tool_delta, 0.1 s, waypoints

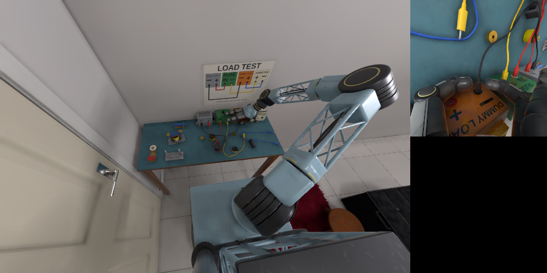R 250 835 693, -55 83 -5, -83 -55 -11, 23, tips 0 -24 158, 30 125 157, 0 22 160, -30 122 159. Camera 1664, 0 83 56, 100 0 0

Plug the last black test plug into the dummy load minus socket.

R508503481500501500501t500500500i500501499m500501500r500506494
